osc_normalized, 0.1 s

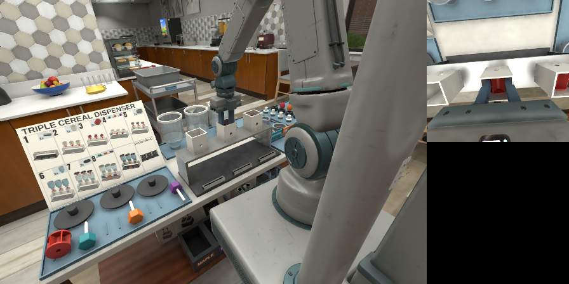R 448 -6 175, 0 0 -100, 9 -100 0, 32. Base. Camera -144 337 502, 78 -37 -50, -46 -88 -7

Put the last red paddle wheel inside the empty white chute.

[-0.006, 0.001, 0.073, 0.000, 0.000, 0.000, 0.42, 0.000, 0.000, 0.000]
